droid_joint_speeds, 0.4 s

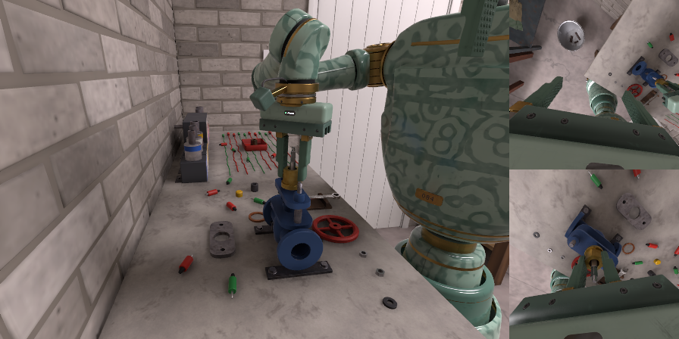R joints 89 20 -71 96 -150 135 171, 497 -68 165, 0 0 -100, 52 -86 0, 27. L joints 133 39 -99 86 162 -131 95, 513 232 356, 0 0 -100, 0 -100 0, 110. Torso joints 269. Base. Camera 771 288 334, -45 -82 -35, -88 48 0

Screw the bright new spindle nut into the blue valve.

[-0.01, 0.00, 0.01, 0.00, -0.02, 0.01, 0.07, 0.86, 0.00, 0.00, 0.00, 0.00, 0.00, 0.00, 0.00, 0.00, 0.000, 0.000, 0.000, 0.000]
